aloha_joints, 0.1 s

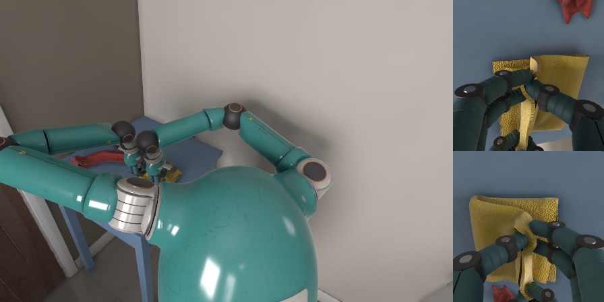R joints 129 6 -87 85 89 -92 -39, 387 155 854, 25 -20 -95, -77 55 -32, 0, tips 0 -8 143, 12 8 144, -12 9 145. L joints 89 92 -64 133 -97 64 30, 445 226 856, 26 -20 -95, 76 -56 32, 0, tips 0 6 142, 12 -5 144, -12 -8 145. Torso joints 388. Base. Camera -286 204 1530, 73 -32 -60, -28 -95 16
[1.546, 1.598, -1.119, 2.319, -1.695, 1.120, 0.528, 0.00, 0.000, 0.006, 0.142, 0.012, -0.005, 0.144, -0.012, -0.008, 0.145, 2.260, 0.108, -1.512, 1.481, 1.555, -1.599, -0.682, 0.00, 0.000, -0.008, 0.143, 0.012, 0.008, 0.144, -0.012, 0.009, 0.145, 0.388, 0.000, 0.000, 0.000]

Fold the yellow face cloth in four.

[1.486, 1.637, -1.133, 2.354, -1.753, 1.044, 0.535, 0.00, 0.000, -0.007, 0.135, 0.012, 0.004, 0.139, -0.012, 0.004, 0.140, 2.254, 0.056, -1.539, 1.466, 1.532, -1.597, -0.644, 0.00, 0.000, 0.006, 0.135, 0.012, -0.003, 0.139, -0.012, -0.003, 0.139, 0.389, 0.000, 0.000, 0.000]
